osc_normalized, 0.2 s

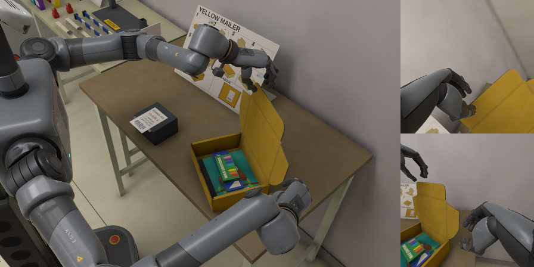R 639 -322 1025, 3 65 -76, 95 22 22, 27, tips 17 25 124, 25 69 125, 6 68 125, -15 69 121. L 689 -46 1152, 31 -4 -95, -94 13 -31, 27, tips 17 -25 124, 25 -68 124, 6 -69 125, -15 -69 121. Base. Camera 278 -810 1833, 20 67 -72, 96 -29 0

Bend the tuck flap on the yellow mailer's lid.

[0.035, 0.023, 0.089, 0.074, 0.083, -0.200, 0.43, 0.000, 0.000, 0.000, 0.000, 0.000, 0.000, 0.000, 0.000, 0.000, 0.000, 0.000, 0.000, 0.000, 0.000, 0.000, 0.000, 0.000, 0.000, 0.44, 0.000, 0.000, 0.000, 0.000, 0.000, 0.000, 0.000, 0.000, 0.000, 0.000, 0.000, 0.000, 0.000, 0.000, 0.000]
